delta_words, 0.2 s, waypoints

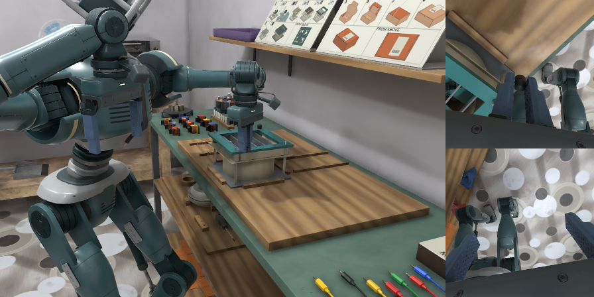R -205 233 734, 0 100 0, -45 0 -89, 110. L 66 361 1063, 1 100 -1, -62 0 -78, 15. Base. Camera 1333, 0 33 95, 100 -1 0

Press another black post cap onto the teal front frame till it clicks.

R right 0 L left 17 up 18 away 33 tipaway 0 close 15 B500500500
